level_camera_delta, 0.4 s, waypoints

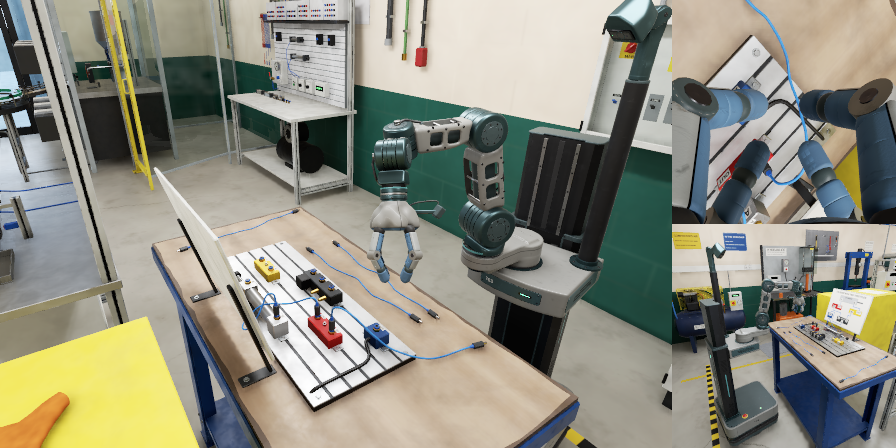R 126 507 802, 1 90 -44, -80 -26 -55, 40, tips 0 -30 158, 29 0 158, 0 30 158, -30 0 158. Base. Camera 706, 0 43 90, 100 1 0

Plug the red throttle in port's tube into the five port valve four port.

R552506497506441509499i500500500m500500500r500500500 B500500500
